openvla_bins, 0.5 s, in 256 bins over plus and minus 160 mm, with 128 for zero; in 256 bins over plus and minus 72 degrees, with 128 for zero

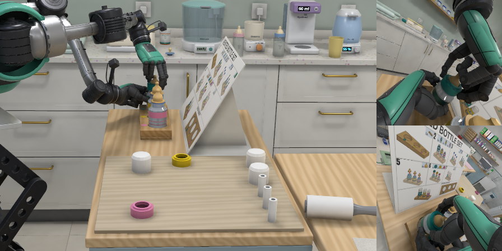R -107 -136 2052, -2 95 32, 59 27 -76, 45, tips 15 15 124, 23 75 125, 7 75 126, -10 43 56, -22 42 51. L -115 -87 2069, 92 34 21, 10 32 -94, 49, tips 15 -15 124, 24 -80 125, 6 -79 125, -10 -43 56, -22 -42 51. Base. Camera 642, 2 -95 -32

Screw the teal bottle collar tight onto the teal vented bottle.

128 127 128 128 128 128 125 127 108 131 129 136 129 128 140 131 128 128 128 128 128 128 128 128 128 128 128 128 93 128 128 128 128 128 128 128 128 128 128 128 128 128 128 128 128 128 128
